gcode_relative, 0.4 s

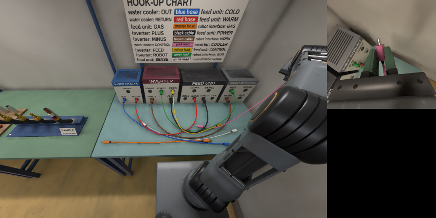R 426 -425 355, 45 -64 -62, -82 -57 -1, 16. Base. Camera 17 164 628, 65 -2 -76, -3 -100 0

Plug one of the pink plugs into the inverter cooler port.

G91 G1 X6.5 Y-3.6 Z92.6 A-9.6 B-6.3 C4.1 S0.0
